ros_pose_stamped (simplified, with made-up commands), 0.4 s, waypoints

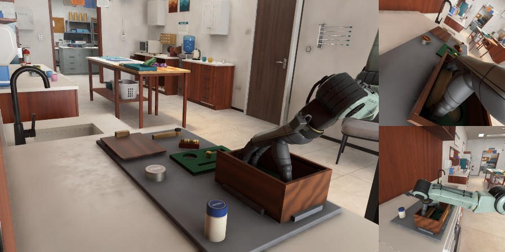R 603 273 53, 11 5 -99, 41 -91 0, 115, tips 21 -14 146, 29 133 145, 5 132 146, -16 127 145. Base. Camera 886 868 371, -16 -95 -28, -99 16 4
pose: {position: {x: 0.6034, y: 0.2734, z: 0.0534}, orientation: {x: -0.976, y: -0.209, z: -0.060, w: 0.015}}
gripper: {position: 0.1152}
thumb: {thumb_x: 0.0214, thumb_y: -0.0138, thumb_z: 0.1463}
index: {index_x: 0.0290, index_y: 0.1326, index_z: 0.1451}
middle: {middle_x: 0.0054, middle_y: 0.1321, middle_z: 0.1464}
ring: {ring_x: -0.0161, ring_y: 0.1267, ring_z: 0.1449}
base: {forward: 0.0000, left: 0.0000, turn_left: 0.000}

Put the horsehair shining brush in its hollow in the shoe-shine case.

pose: {position: {x: 0.6032, y: 0.2734, z: 0.0563}, orientation: {x: -0.976, y: -0.208, z: -0.058, w: 0.013}}
gripper: {position: 0.1121}
thumb: {thumb_x: 0.0180, thumb_y: 0.0104, thumb_z: 0.1493}
index: {index_x: 0.0260, index_y: 0.1076, index_z: 0.1511}
middle: {middle_x: 0.0054, middle_y: 0.1160, middle_z: 0.1495}
ring: {ring_x: -0.0162, ring_y: 0.1273, ring_z: 0.1449}
base: {forward: -0.0002, left: 0.0000, turn_left: 0.000}
